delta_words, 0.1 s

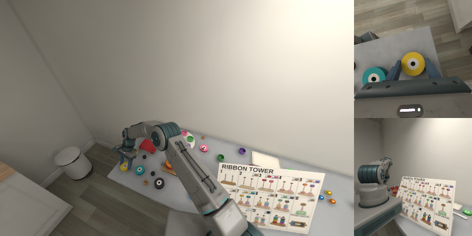R -326 763 433, -23 89 -40, -85 1 52, 57. Base. Camera 780, 0 65 76, 100 0 0

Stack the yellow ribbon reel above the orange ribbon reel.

R down 1 close 10 B500500500
